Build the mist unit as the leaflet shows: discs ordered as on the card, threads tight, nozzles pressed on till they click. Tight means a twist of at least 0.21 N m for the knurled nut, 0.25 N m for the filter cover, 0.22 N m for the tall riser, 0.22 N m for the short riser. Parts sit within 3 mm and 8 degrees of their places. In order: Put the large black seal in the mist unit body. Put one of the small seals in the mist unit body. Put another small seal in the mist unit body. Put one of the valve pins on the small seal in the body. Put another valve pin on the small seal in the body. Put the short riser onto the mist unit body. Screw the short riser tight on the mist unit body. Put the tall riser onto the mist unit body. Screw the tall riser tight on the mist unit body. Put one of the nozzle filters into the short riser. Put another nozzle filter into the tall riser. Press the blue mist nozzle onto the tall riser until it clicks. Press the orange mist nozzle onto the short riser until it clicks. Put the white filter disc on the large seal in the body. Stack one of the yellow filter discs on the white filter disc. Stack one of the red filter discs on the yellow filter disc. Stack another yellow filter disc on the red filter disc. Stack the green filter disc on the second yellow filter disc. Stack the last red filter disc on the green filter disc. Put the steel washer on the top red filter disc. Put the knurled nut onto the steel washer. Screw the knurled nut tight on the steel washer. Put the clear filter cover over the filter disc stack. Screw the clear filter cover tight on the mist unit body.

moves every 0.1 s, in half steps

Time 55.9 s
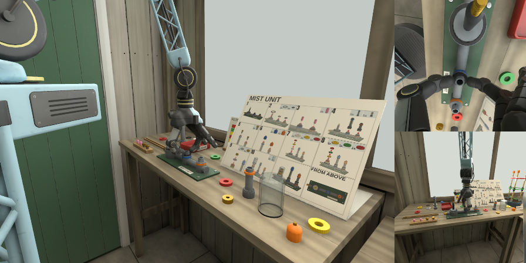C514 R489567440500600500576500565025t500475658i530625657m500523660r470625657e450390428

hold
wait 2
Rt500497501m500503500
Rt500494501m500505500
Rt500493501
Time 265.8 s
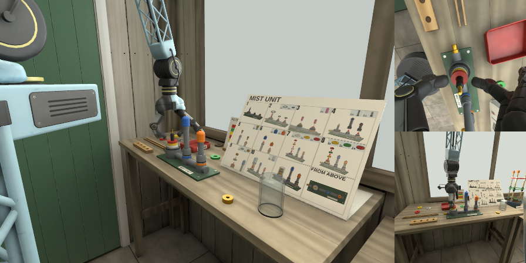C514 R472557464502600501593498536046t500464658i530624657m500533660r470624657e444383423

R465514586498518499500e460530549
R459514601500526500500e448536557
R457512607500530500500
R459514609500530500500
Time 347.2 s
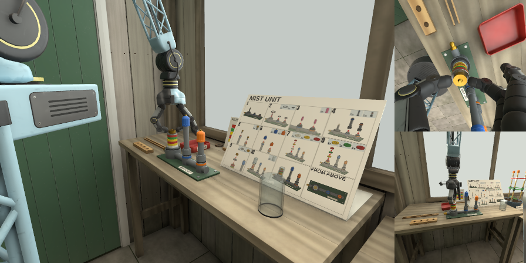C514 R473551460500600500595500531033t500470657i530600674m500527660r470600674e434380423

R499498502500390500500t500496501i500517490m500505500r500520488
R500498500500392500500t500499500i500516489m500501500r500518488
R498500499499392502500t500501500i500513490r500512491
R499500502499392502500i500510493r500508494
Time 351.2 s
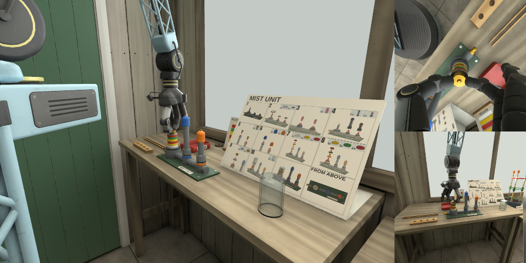C514 R473550461499600500531500595021t500475658i530598675m500520660r470594676e447379416

R499502496501544498500
R499502496500544500500
R499502496500544500500
R499502496498544499500
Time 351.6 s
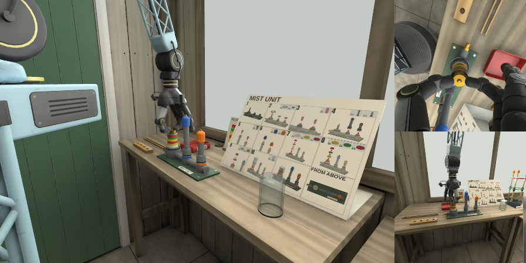C514 R473550461500600501561500579022t500475657i530598675m500520660r470594676e443378418

R499502496498546499500
R501504496500546500500
R500500500500488500500
R500502500
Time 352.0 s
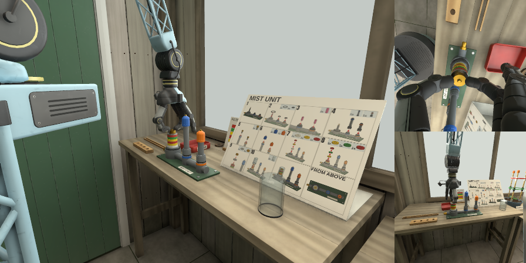C514 R473550461500600500568500573022t500475657i530598675m500520660r470594676e440378419

hold
hold
hold
R500500500500500500500
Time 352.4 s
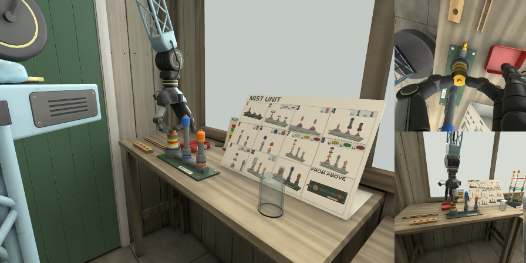C514 R473550461500600500568500573022t500475657i530598675m500520661r470594676e441378419

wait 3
Rt500511495i500499500m500480489
R502502499500498500500t500504498m500493497
Rt500499500i500501500m500500501
R502504499500498500500i500501500m500501500
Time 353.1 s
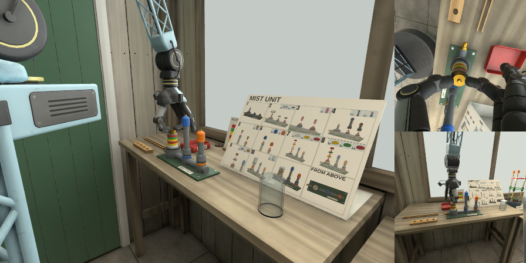C514 R473549461500600500568500574023t500474657i530598675m500520661r470594676e441378419

Rt500499500
Rt500498500m500502500
Rt500496500i500503498m500504500r500504498
Rt500493501i500511494m500509500r500512494
Rt500489501i500515491m500512499r500516491
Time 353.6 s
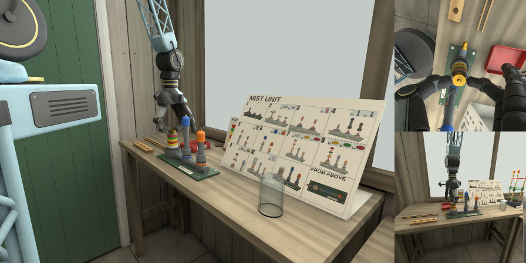C514 R473550461500600500567500574031t500471657i530602673m500525661r470598674e441379419

Rt500490504i500515490m500511501r500520488
Rt500489509i500510492m500510506
Rt500491512i500510492m500510511r500510493
Rt500489515i500509492m500509514r500508494
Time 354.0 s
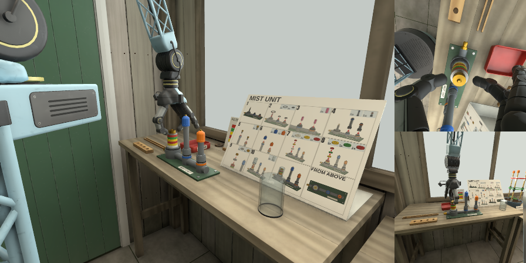C514 R473550461500600500567500574057t500458665i530617663m500539666r470617663e441379419

Rt500491511i500507494m500505510r500507495
Rt500495506m500505507r500505496
Rt500498502
Rt500501500
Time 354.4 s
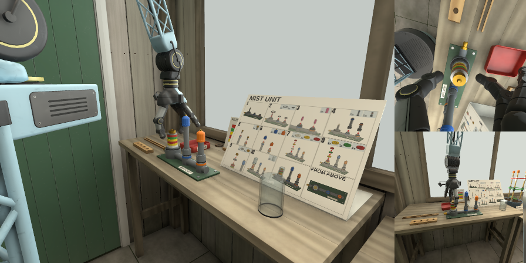C514 R473550461500600500567500574075t500449677i530624657m500547678r470624657e441379419

hold
hold
hold
hold
hold
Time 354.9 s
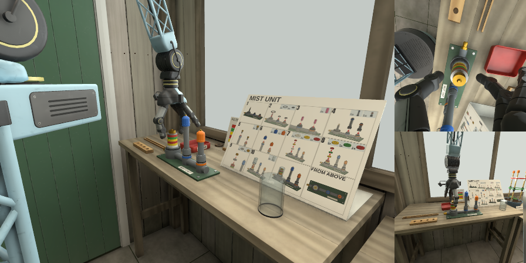C514 R473550461500600500567500574074t500450676i530624657m500548678r470624657e441379419

R500496500
R501484498
R504474493
R523476469
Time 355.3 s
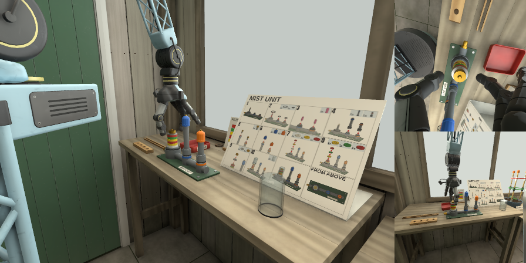C514 R474546459500600500567500574074t500450676i530624657m500548678r470624657e440377417

R545484439
R564488415
R572490401
R575492398
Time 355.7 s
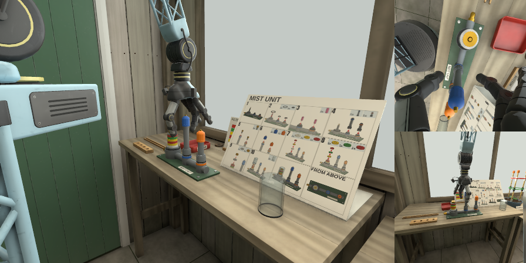C514 R488544441500600500567500574074t500450676i530624657m500548678r470624657e448373406

R575494396
R575492396
R575490398500498500500
R571492403500486500500e538496448
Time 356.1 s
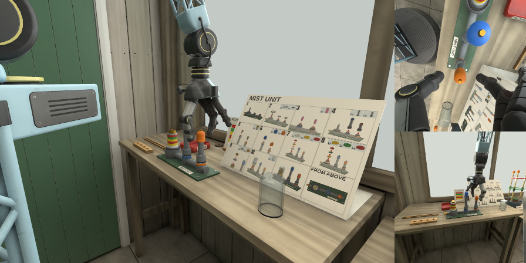C514 R504542418500600501566499576074t500450676i530624657m500548678r470624657e458370392

R568494408498474499500
R561494419496456501500
R554494427498434501500
R551494433498422501500
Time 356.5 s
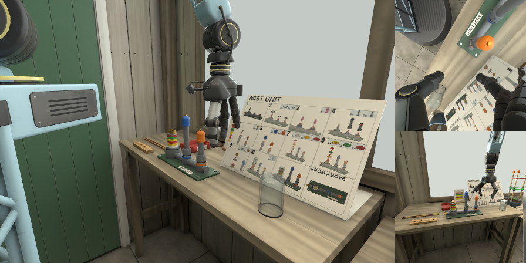C514 R517541401499600499531501595074t500450676i530624657m500548678r470624657e467370380

R548494434496414499500
R547496438496410499500
R545496438498410499500
R546496436498410499500
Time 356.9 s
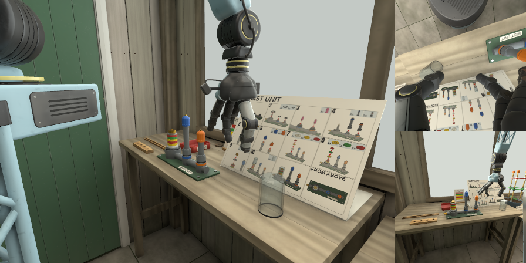C514 R527540387501600497464503593074t500450676i530624657m500548678r470624657e474371366

R546494436497412497500
R545494439499416498500
R545496439499420498500
R546502436499422498500
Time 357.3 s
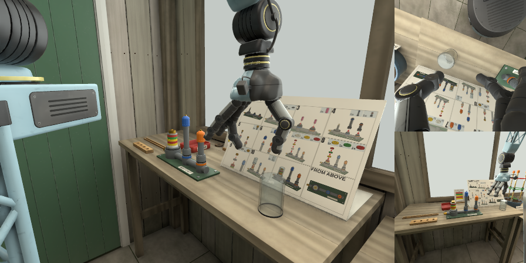C514 R537539373504600497415505553074t500450676i530624657m500548678r470624657e478372351

R545508439499428496500
R533524455501452498500
R517538474501478498500
R506538491501492498500
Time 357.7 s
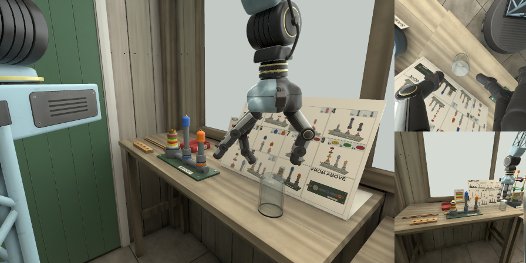C514 R543545365506600499403506524074t500450676i530624657m500548678r470624657e484377340

R501524498
R498512499
hold
hold
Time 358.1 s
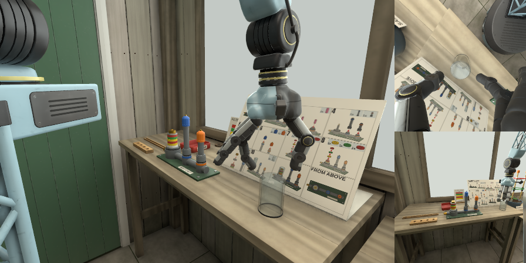C514 R543547365507600499403507524074t500450676i530624657m500548678r470624657e487379341

hold
hold
R501516498498502499500
R501532496
R501544498
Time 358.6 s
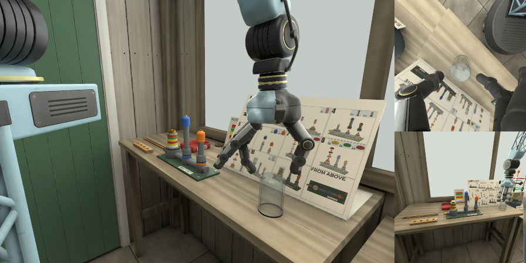C514 R544551364507600498403507525074t500450676i530624657m500548678r470624657e489380342

R501546498
R501540498
R500532500500500500500
R498524499
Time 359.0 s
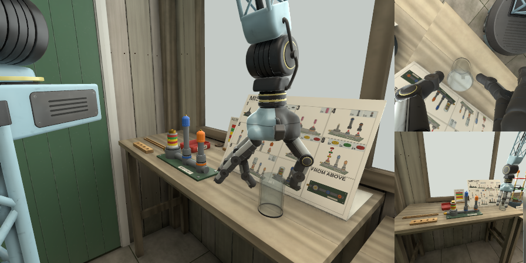C514 R544560364507600498403507525074t500450676i530624657m500548678r470624657e495386345

R498516499
R500506500
hold
R500500500
hold
Rt500501499m500498499
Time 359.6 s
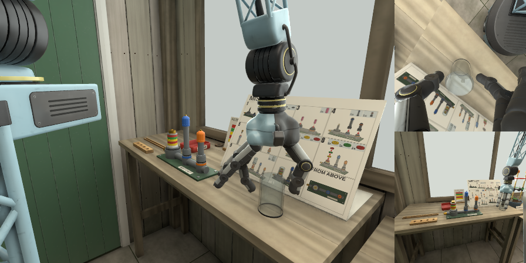C514 R544562364507600498403507525074t500450676i530624657m500548678r470624657e497387346

Rt500505494m500495494
hold
Rt500505493m500495493
Rt500505492m500496492
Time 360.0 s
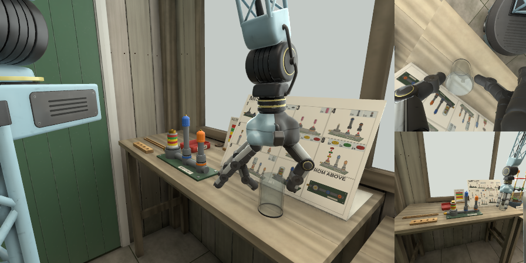C514 R544562364507600498403507525061t500456670i530624657m500541671r470624657e497387346

Rt500504493m500496493
Rt500503494m500496493
Rt500502497
Rt500501504i500499501m500496501r500499501
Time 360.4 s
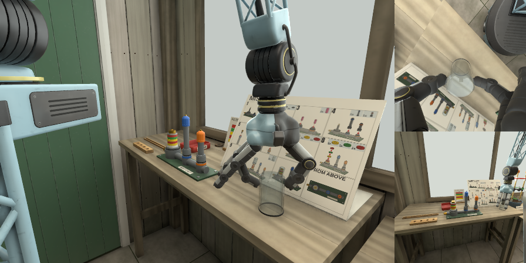C514 R544562364507600498403507525055t500460663i530624657m500538663r470624657e497387346

Rt500503505i500495505m500491500r500493506
Rt500507504i500493506m500487499
Ri500492506r500492506
Rt500510495i500492506m500488494r500492506
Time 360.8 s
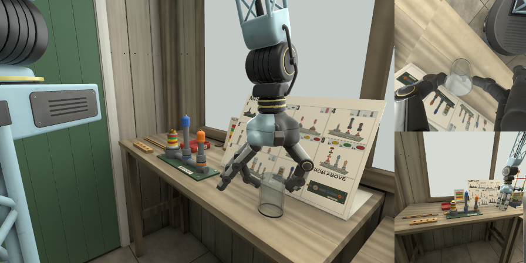C514 R544562364507600498403507525052t500459669i530616664m500535665r470616664e497387346

Ri500492506r500492506
Rt500510494i500492505r500492505
R500496500i500492505r500492505
R499484502i500492505r500492505
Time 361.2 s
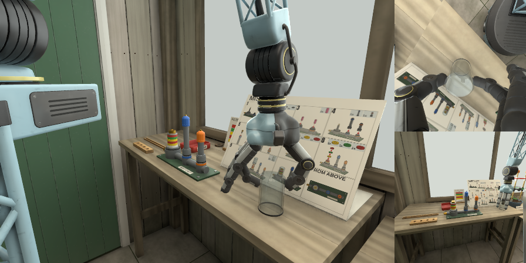C514 R544561364507600498403507525052t500461665i530607670m500536664r470607670e497387346

R497470512500498500500i500492505r500492505
R487464540500488500500t500508498i500492505r500492505
R479464571500476500500
R473462596500456500500
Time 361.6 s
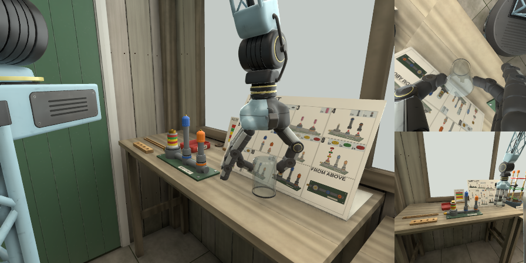C514 R541554375507600499401507512052t500460665i530599675m500535663r470599675e492383348

R467458609500438500500
R465456611500428500500
R469456612502422501500t500509497i500500499m500489497r500500499
R469458612501420502500
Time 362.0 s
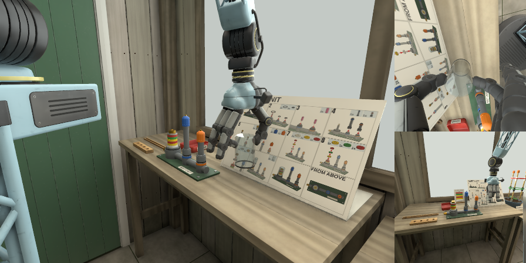C514 R533544399507600502410507457052t500460665i530598675m500535663r470597675e487379351

R469458612501420502500r500499500
R466456613502420501500i500497501r500497501e504504501
R465458609502422501500e507506504
R465464592502436501500e519516492
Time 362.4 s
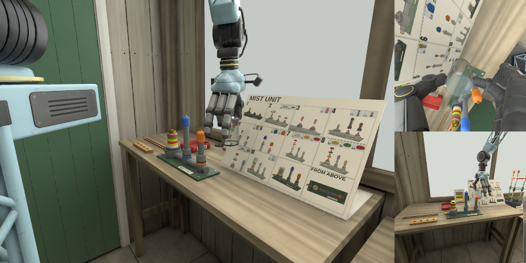C514 R526535423504600505449506414052t500460665i530595676m500535663r470595676e488379351

R469472572501450502500e540532467
R472472565503458503500e560554445
R464466573504462501500e564562455
R450460588502464501500e559562480
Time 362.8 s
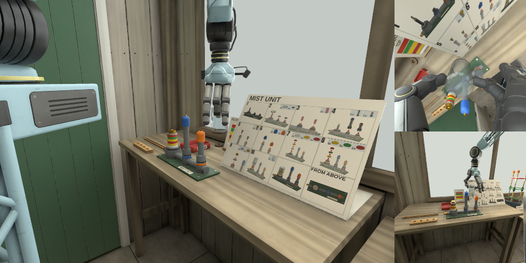C514 R518528439502600506479507402052t500460665i530595676m500536663r470595676e498389344

R432456594502476501500e551558501
R422456585e526530527
R408458565e493492544
R392460548500500500500e472468544
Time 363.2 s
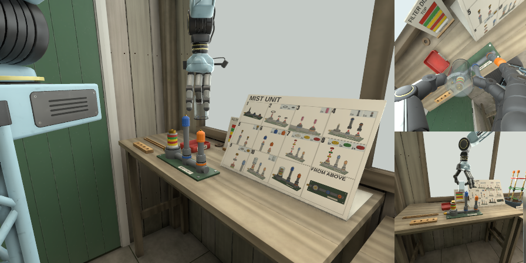C514 R500519455501600507486507401052t500460665i530595676m500536663r470595676e503394349

R387468530
R390474517
R404496510
R424522507
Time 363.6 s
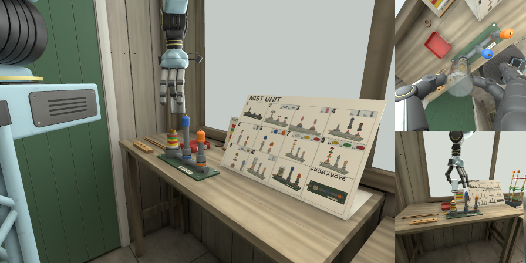C514 R478516459502600507486507401052t500460665i530595676m500536663r470595676e495386357

R453540504
R479546503
R492540500
R498528499
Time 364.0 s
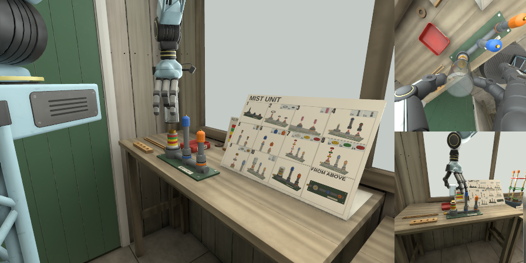C514 R473525460501600506486507401052t500460665i530595676m500536663r470595676e496388364

R501514498
hold
hold
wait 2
R502514501499500502500
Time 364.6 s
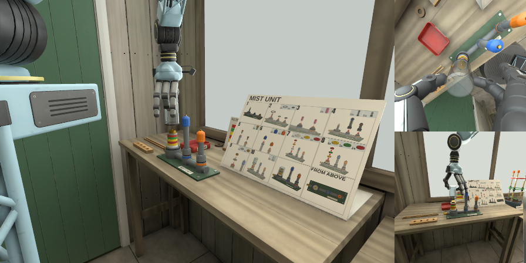C514 R473526459501600507486507401052t500460665i530595676m500536663r470595676e497389365

R504530501497500503500e524528512
R502542501
R500546500
R498546499
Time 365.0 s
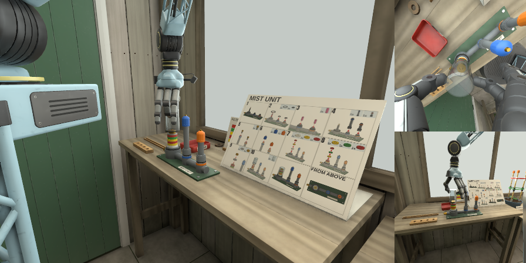C514 R474534460499600505486505401052t500460665i530595676m500536663r470595676e501394369

R500548500
R501544498
R499536498
R500526500
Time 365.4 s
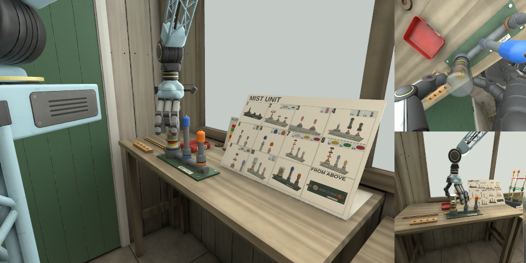C514 R474544459500600505486505401052t500460665i530595676m500536663r470595676e503399374

R500518500
R500508500
hold
hold
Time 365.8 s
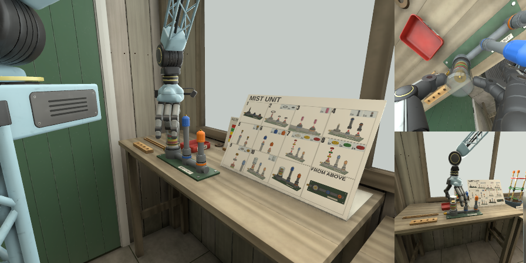C514 R474546459500600505486505401052t500460665i530595676m500536663r470595676e504400376

hold
R500502500
R500504500
R500508500e508512502
R500508500e508512502
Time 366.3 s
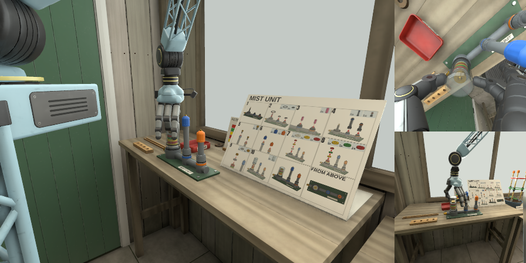C514 R474547459500600505486505401052t500460665i530595676m500536663r470595676e504401376

R500508500
R500508500
R498510499
R500508500
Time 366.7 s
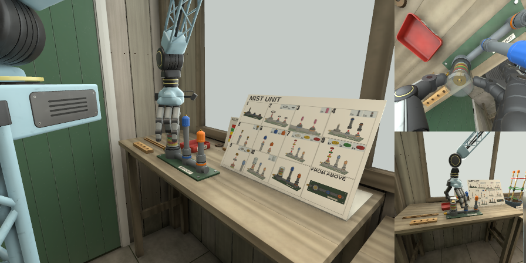C514 R474549459500600505486505401052t500460665i530595676m500536663r470595676e505402377

R500506500
R500498500
hold
hold
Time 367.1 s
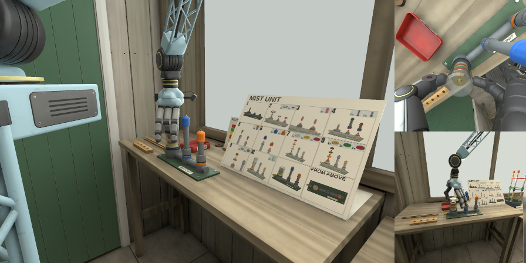C514 R474550460500600505486505401052t500460665i530595676m500535663r470595676e505402378

hold
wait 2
R501500498500534500500
R501500498499568502500
R501498498499582502500
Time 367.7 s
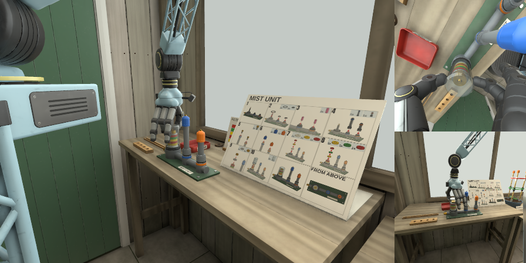C514 R473550460501600505455505411052t500460665i530595676m500535663r470595676e502399380

R501500498500584500500e464470526
R501500498498584499500
R501500498498584499500
R500500500500584500500
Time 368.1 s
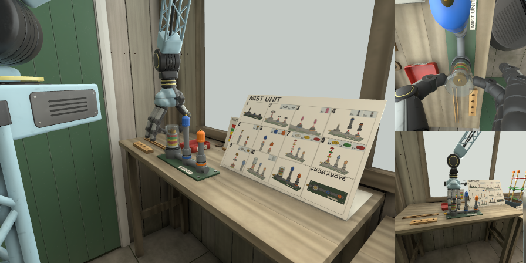C514 R473550460504600504411505455052t500460665i530595676m500536663r470595676e493393386

R500500500500586500500
R498500499498588499500e463480530
R498500499498590499500
R500500500500592500500
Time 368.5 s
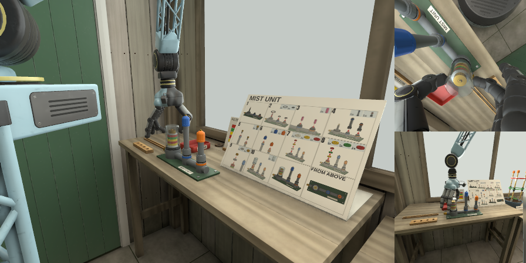C514 R473550460505600501402505521052t500461665i530595676m500536663r470595676e485388393

R500500500500594500500
R500500500498596499500
R500500500498600499500e466490526
R500500500500604500500
